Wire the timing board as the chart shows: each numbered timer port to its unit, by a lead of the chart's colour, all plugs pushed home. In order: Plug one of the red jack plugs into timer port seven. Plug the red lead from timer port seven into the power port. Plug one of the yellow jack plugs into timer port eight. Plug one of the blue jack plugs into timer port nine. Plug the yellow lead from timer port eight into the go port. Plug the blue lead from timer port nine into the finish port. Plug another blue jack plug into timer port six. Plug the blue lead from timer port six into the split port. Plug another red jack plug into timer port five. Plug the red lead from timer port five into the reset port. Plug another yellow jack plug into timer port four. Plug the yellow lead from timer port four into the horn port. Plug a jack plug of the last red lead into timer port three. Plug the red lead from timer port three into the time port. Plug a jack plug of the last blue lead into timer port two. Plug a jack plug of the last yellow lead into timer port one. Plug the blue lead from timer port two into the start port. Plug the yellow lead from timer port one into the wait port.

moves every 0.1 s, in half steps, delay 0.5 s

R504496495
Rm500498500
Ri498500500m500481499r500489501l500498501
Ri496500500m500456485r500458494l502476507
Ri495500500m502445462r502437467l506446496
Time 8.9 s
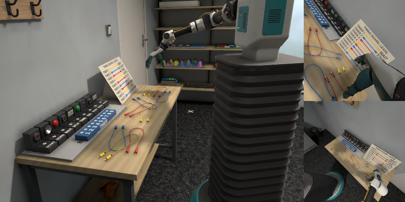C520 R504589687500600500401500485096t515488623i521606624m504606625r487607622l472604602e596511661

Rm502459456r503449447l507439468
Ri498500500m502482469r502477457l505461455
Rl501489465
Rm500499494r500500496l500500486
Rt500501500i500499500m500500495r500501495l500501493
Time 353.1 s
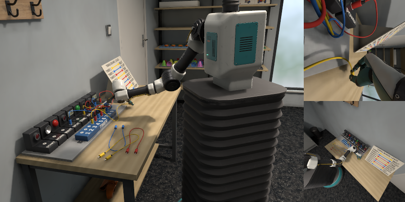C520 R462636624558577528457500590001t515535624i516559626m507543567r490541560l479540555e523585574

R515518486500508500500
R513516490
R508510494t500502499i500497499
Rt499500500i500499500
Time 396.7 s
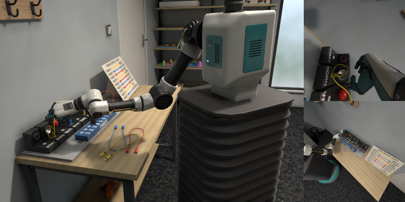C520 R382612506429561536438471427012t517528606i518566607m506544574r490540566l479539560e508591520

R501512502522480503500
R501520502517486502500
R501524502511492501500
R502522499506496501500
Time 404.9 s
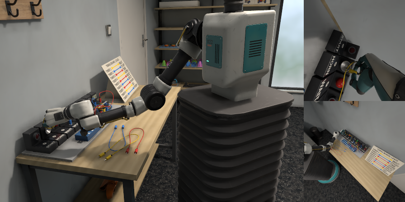C520 R377616510446542573420500440000t518535606i519556608m506545563r490542556l478542551e499586506

R504516499497500502500
R504528499498500504500
R504532499498500504500
R504524499
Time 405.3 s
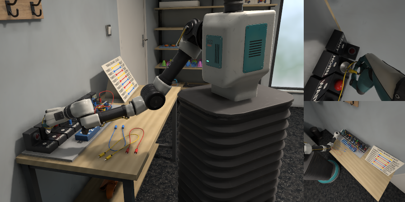C520 R376616510442542570423501436000t518535606i519556608m506545563r490542556l478542551e499586507

R503514500
R502504499
hold
hold
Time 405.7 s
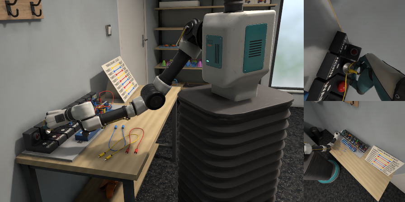C520 R376620510441542569423498436000t518535606i519556608m506545563r490542556l478542551e499586508

hold
R503498500
R503500500
R503502500
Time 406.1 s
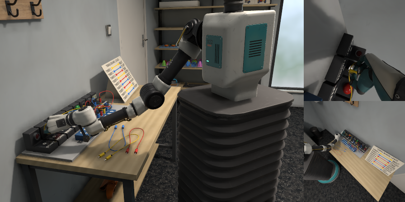C520 R377625510441542569423497436000t518535606i519556608m506545563r490542556l478542551e498586508

R503504498
R503504498
R503504498
R504502499
hold
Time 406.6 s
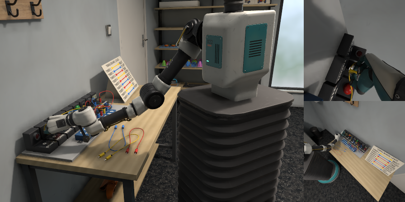C520 R376626510441542569423497436000t518535606i519556608m506545563r490542556l478542551e498585508

hold
R506506498t503521487i504479485r500501499
R509512498
R510516500
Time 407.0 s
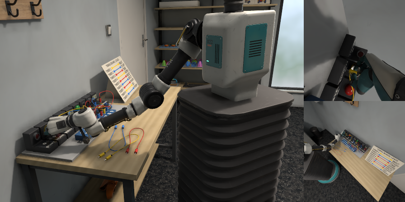C520 R376627510441542569423497436000t517535606i519556608m506545563r490542556l478542551e497585508

R511520504t504521486
R511524504
R512526503
R512526503
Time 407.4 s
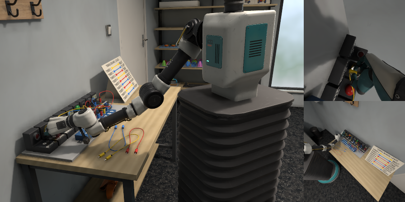C520 R377627509441542569423497436000t517535606i519556608m506545563r490542556l478542551e497585508

hold
hold
R510512503499500498500
R508506501500500500500
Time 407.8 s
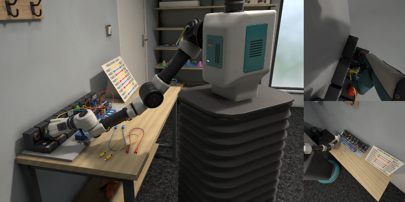C520 R377629509440541569423496436000t516536605i519557609m506545563r490543556l478542551e497584509

R506502501
R504496499t505521487i505478484
R504496499500500500500t503515492i503484489m500500502r500499502l500499501
Rt502503498i501498496m500499506r500498507l501498503
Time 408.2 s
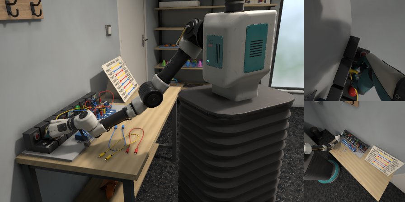C520 R377630510440542569423496436000t516536605i519557609m506545563r490543556l478542551e496584509

Rt501494500i499508499m500497509r500498506l501498507
Rt501492501i499509499m500499508
Rt500491502i498509500m500500506r500500502
Rt500496501i499504500r500500502l500500502
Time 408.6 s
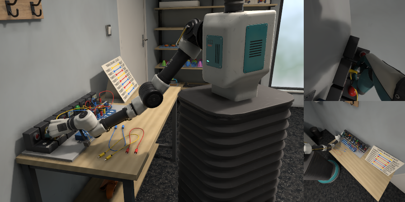C520 R377630510441542569423496436000t517536606i519557609m506545563r490543556l478542551e497585509

Rt500499500i499500500
Rt500501499i500499500r500500502l500500501
R505488496i500499500r500500502
R508478491t500501500
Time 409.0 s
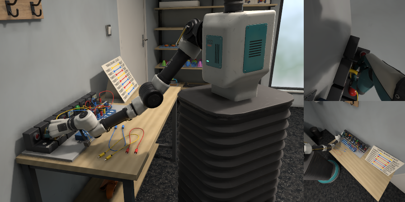C520 R377630510441542569423496436006t518531606i518563607m506542571r490541562l479539557e497585509

R515464486
R517454482
R516454485
R513462487
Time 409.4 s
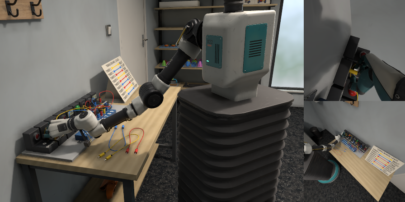C520 R377630510440542569423496436012t518528606i517566607m506543574r490541564l479539559e497585509

R510478493
hold
hold
hold
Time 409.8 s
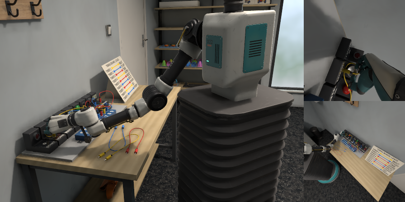C520 R380622506440542568423495436011t518528607i517566607m506543574r490541566l479539559e502588507

R506490501498502501500
R510486503494504499500
R520482507487506500500
R531482511480510500500
R542488516474514499500
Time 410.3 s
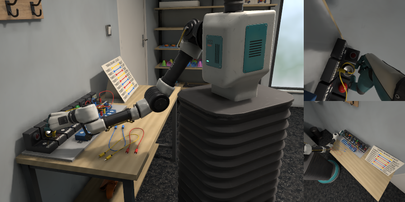C520 R381620505440542569423496436011t518528607i517566607m506543574r490541566l479539559e503589507

R547490519470516500500
R551490521467516500500
R551490521464516500500
R550494522466516498500
